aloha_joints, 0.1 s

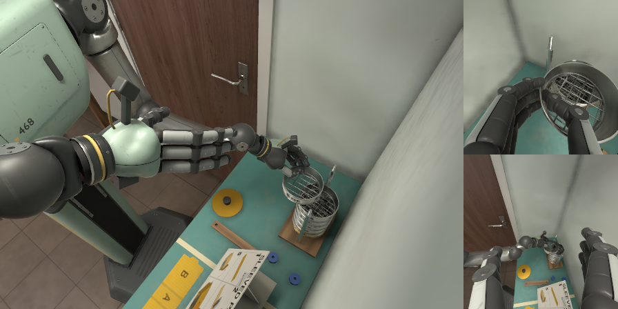R joints 73 49 -42 134 -62 -2 -171, 472 0 647, 35 82 -45, 93 -33 12, 126, tips 0 -75 145, 23 74 147, 0 74 147, -23 74 147. L joints 6 2 -14 99 38 -53 76, 646 260 236, 72 24 -65, 25 -97 -9, 0, tips 0 9 144, 23 -2 145, 0 -7 146, -23 -4 146. Torso joints 925. Base. Camera 657 -249 988, -25 53 -81, 94 35 -6
[0.096, 0.038, -0.246, 1.719, 0.665, -0.928, 1.330, 0.00, 0.000, 0.009, 0.144, 0.023, -0.002, 0.145, 0.000, -0.007, 0.146, -0.023, -0.004, 0.146, 1.269, 0.853, -0.734, 2.337, -1.077, -0.028, -2.990, 1.00, 0.000, -0.075, 0.145, 0.023, 0.074, 0.147, 0.000, 0.074, 0.147, -0.023, 0.074, 0.147, 0.925, 0.000, 0.000, 0.000]

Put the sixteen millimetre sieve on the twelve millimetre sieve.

[0.191, 0.007, -0.233, 1.592, 0.614, -0.888, 1.378, 0.00, 0.000, -0.010, 0.133, 0.023, 0.002, 0.143, 0.000, 0.006, 0.140, -0.023, 0.008, 0.141, 1.270, 0.854, -0.732, 2.341, -1.077, -0.027, -2.987, 1.00, 0.000, -0.075, 0.145, 0.023, 0.074, 0.147, 0.000, 0.074, 0.147, -0.023, 0.074, 0.147, 0.925, 0.000, 0.000, 0.000]
